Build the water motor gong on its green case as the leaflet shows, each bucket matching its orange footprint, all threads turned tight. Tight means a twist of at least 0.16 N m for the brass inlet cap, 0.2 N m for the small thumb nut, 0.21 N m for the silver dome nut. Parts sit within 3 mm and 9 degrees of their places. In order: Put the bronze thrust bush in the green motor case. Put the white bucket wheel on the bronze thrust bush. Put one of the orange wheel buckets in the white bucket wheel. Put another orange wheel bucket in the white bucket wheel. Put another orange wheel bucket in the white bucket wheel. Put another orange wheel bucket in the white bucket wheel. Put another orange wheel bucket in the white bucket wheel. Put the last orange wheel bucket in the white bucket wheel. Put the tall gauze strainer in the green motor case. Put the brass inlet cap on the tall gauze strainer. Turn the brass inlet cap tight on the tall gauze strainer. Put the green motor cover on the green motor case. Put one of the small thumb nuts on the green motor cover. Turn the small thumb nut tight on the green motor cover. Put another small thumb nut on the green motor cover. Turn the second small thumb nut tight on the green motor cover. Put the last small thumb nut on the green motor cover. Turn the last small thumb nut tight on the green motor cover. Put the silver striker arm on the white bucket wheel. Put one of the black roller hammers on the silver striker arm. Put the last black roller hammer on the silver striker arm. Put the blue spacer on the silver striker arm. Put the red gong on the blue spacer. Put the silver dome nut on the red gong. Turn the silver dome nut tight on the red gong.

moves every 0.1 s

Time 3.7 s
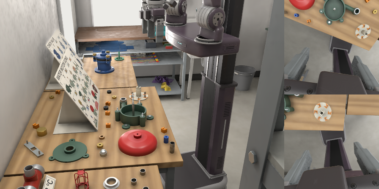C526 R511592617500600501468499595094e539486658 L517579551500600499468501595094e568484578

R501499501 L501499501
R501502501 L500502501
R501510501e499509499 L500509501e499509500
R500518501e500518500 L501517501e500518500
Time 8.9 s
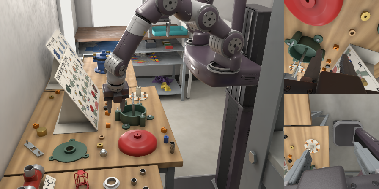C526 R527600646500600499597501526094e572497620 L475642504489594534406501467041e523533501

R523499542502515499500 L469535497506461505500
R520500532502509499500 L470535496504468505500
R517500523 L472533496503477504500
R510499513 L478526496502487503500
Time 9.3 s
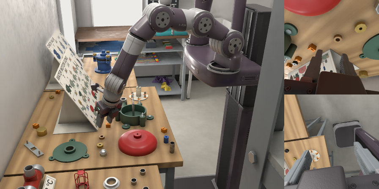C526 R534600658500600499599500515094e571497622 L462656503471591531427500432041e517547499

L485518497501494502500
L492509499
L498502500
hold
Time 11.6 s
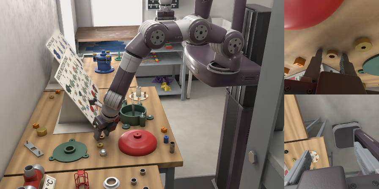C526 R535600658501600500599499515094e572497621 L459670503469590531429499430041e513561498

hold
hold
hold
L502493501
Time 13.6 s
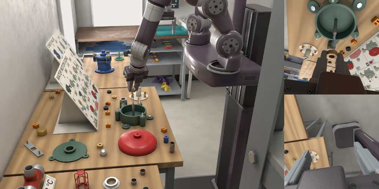C526 R534600658501600500599499515094e572497622 L492634543483590540407500462022e533520521

hold
hold
L500507500e492504500
L500515499
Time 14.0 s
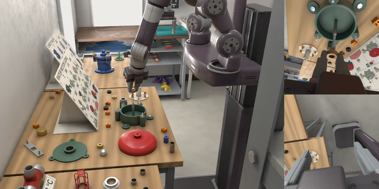C526 R535600658500600500599500515094e571496622 L492636543483590540407500462022e532521521

L500523499
L500527499
L501526499
L501520499
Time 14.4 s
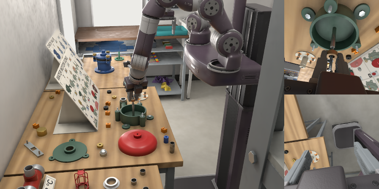C526 R534600658501600500599499515094e571496622 L491647543484590540407500462022e526530521

L502514500
L501510500
L501505500
hold
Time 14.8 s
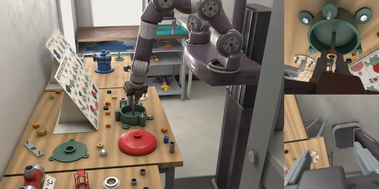C526 R535600658501600500599499515094e571496622 L491651543483590540407500462022e524534521

hold
L501509499
L501520499
L501529499
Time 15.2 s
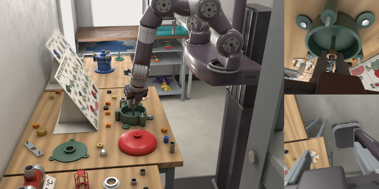C526 R535600658500600500599499515094e571496622 L492657543484590540407500462022e522538521

L501531499
L501525499
L501518500
L501508500
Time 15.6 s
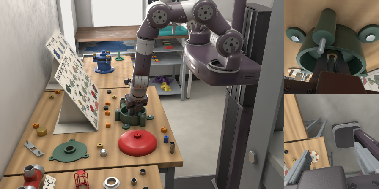C526 R534600658501600500599499515094e571496622 L492667543484590540407500462022e519548520

hold
L501499499
hold
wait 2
L501499500500500500511
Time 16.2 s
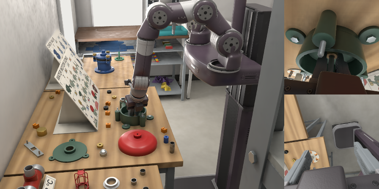C526 R534600658501600500599499515094e571496622 L492667543483590540407500462022e519549520

hold
hold
hold
L501493500
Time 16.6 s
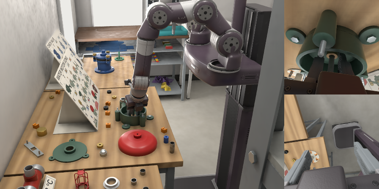C526 R535600658501600500599499515094e571496622 L492667543483590540407500462033e519549520

L501482500
L500469500
L501458500
L501453500
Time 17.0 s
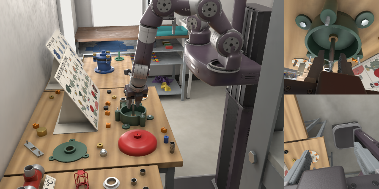C526 R534600658501600500599499515094e571496622 L491653543483590540408499462033e523538521

L500454502
L496462509499502499500
L490472521497504498500
L485482533495507497500
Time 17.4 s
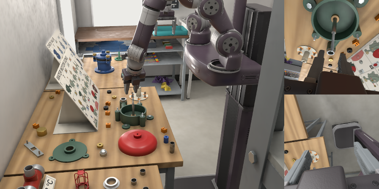C526 R535600658500600500599499515094e571496622 L488638549486592538406499466033e528524525

L485493544492511497500
L488502549489513497500
L494508552487514497500
L501512551487515498500
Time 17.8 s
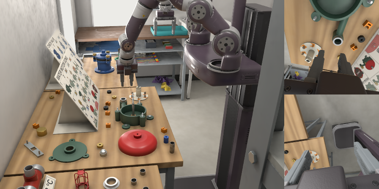C526 R534600658501600500599499515094e571496622 L483640570496597523401500485033e525527542

L508515549488515499500
L514518547488514499500
L518519545488514500500
L521517541490512501500
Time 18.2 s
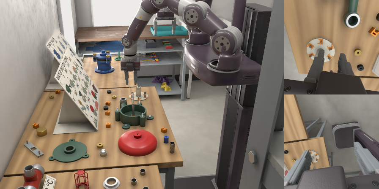C526 R534600659501600500599499515094e571496622 L489648591500600505400500506033e526537561

L523515534493508501500
L522512527496505500500
L517509518499502500500
L511505511
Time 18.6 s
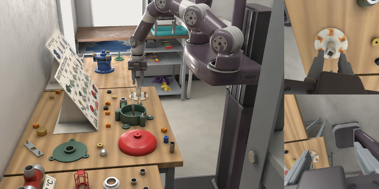C526 R535600659501600500599499515094e571496622 L496653602500600499401500512033e530543572

L505502504
L502500500
hold
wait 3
L501499498
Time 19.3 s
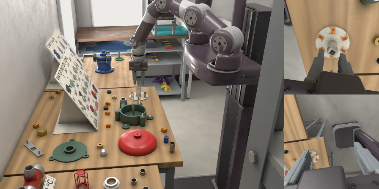C526 R535600658501600500599499515094e571496622 L497653603500600500401500512033e531543573

hold
hold
hold
L500505499500500501516
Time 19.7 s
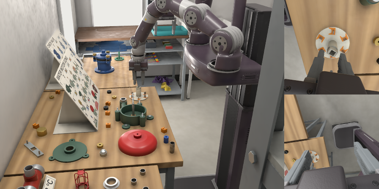C526 R535600658501600500599499515094e571496622 L497653602500600500401500512033e531543573

L499512499
L499517499
L500518499
L501515499
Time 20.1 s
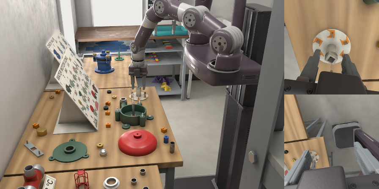C526 R535600658501600500599499515094e571496622 L497661602500600499401500512049e529548574

L501511499
L501506499
hold
hold
L501499499500501500460
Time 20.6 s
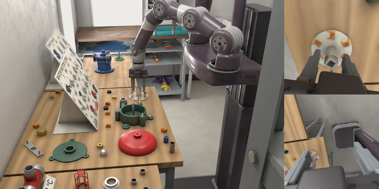C526 R535600658501600500599499515094e571496622 L497663602499600500401499512049e529551575

L501499499500501500460
L501499499500500500460
L501499499500500500490
L501497499500500500490
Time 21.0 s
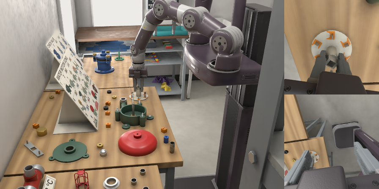C526 R535600658501600500599499515094e571496622 L497663602500600499401500513026e529551575

L501487497500500500490
L500476493500502500500
R501499499 L499465484500507500500
L499459474500512500500
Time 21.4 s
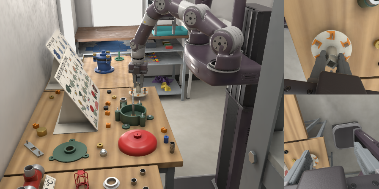C526 R534600659501600500599499515094e571496622 L496654599499600500402499518026e530542571

L498458465500518500500
L497460458500523499500
L497463455499525499500
L497466452499525500500
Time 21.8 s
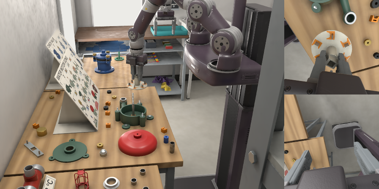C526 R534600658501600500599499515094e571496622 L495637582499600500412499547026e533526559

L497470450499525500500
L497473448499526500500
L496476446499525500500
L496480446499523500500
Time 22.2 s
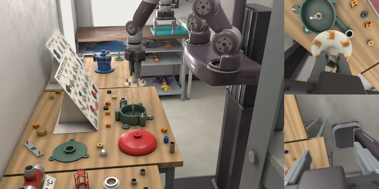C526 R534600659501600500599499515094e571496622 L494626561499600500435499576026e536516544

L496489450499517499500
L497497457499511500500
L498506469499506500500
L499511482
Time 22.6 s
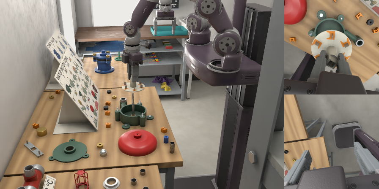C526 R534600658501600500599499515094e571496622 L492624543499600500450500587026e536514535

L500508493
L501503498
hold
hold
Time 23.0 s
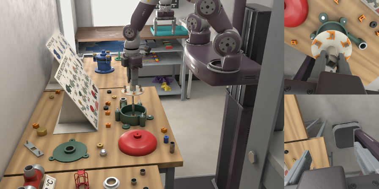C526 R534600658501600500599499515094e571496622 L492627541499600499450501587026e535515534

L501506499500501500500
L500514498
L500523499500501501500
L500528499
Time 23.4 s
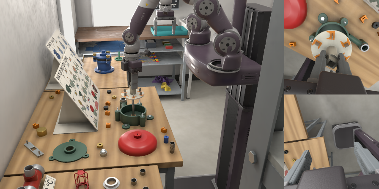C526 R534600658500600500599499515094e571496622 L492633541499600499452501587026e531518535

L501526499
L501520499
L501515500
L502510500
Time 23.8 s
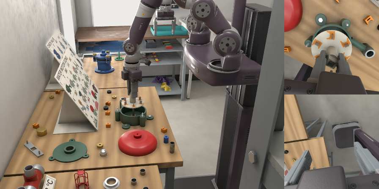C526 R534600658501600500599499515094e571496622 L492642541499600499452500588026e526525536

L502505500
hold
hold
hold
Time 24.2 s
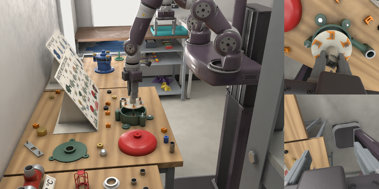C526 R535600658500600500599500515094e571496622 L492643541498600499452500588026e526525536

L501501499
L502497500
L502496500
L501497500
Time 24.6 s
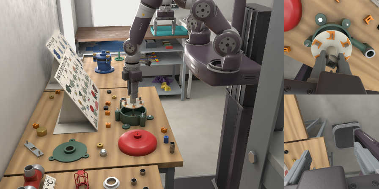C526 R534600658501600500599499515094e571496622 L492642541499600499452500588026e526524536

hold
hold
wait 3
L501501500
L501502499
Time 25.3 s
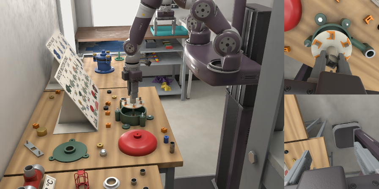C526 R534600658501600500599499515094e571496622 L492642541499600499452500588026e526524536

L501502499
L501502499
hold
L501500500
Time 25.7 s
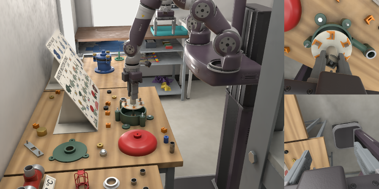C526 R534600658501600500599499515094e571496622 L492643541499600499452500588026e525525536

hold
hold
L501506499
L501513499
L501517499
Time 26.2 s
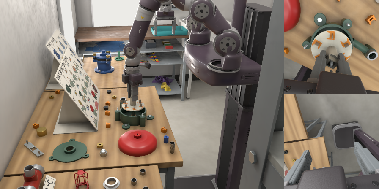C526 R534600658501600500599499515094e571496622 L492646541499600499452500588026e524528536

L501517500
L501518500
L501517500
L501515499
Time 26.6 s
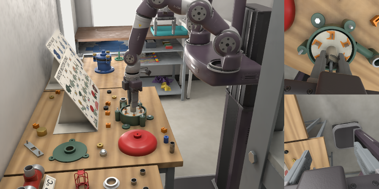C526 R534600658501600500599499515094e571496622 L492655541499600499452500588026e520534537

L501511499
L501505499
hold
hold
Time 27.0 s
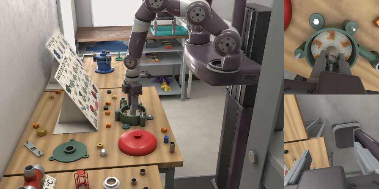C526 R534600658501600500599499515094e571496622 L492658541499600499452500588026e519536537

L502500500500500500512
hold
L501499499
hold
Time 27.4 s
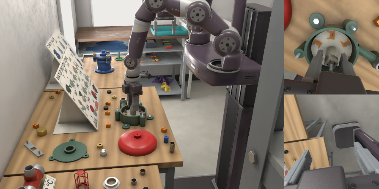C526 R534600658501600500599499515094e571496622 L492658541499600499452500588038e519536537

L501492499
L501480499
L496468496500498500500
L488460491501496500500
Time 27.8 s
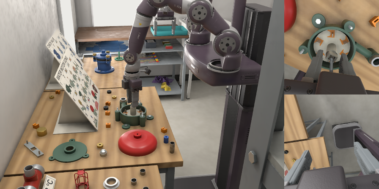C526 R534600658501600500599499515094e571496622 L491650541499600499451500587038e522531536

L477461482501492500500
L467470470500488500500
L463484459500484499500
L465498452500483499500
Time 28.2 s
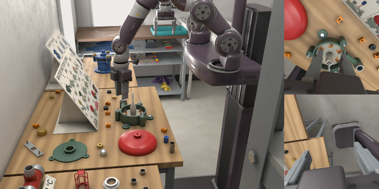C526 R535600659500600500599500515094e571496622 L478638529499600500437500578038e523527527

L470507447500483500500
L477514444499483501500
L484518442499482501500
L492521442499482500500
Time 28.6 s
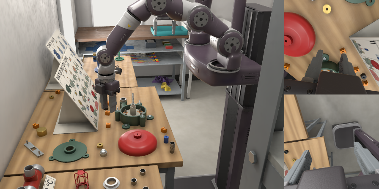C526 R534600658500600500599500515094e571496622 L468643505500600500419500559038e517537513

L498522445499486500500
L503521450500490501500
L505517460500494501500
L506512471499497501500
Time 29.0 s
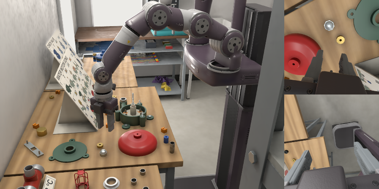C526 R534600658500600500599499515094e571496622 L468651484500600501411500545038e516546501

L505508483
L503503493
hold
hold
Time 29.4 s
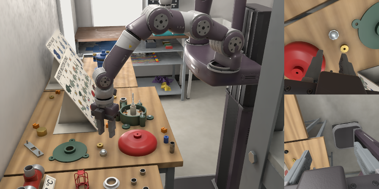C526 R534600658501600500599499515094e571496622 L469653480500600500410500544038e516548498

hold
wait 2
L501499501
hold
hold
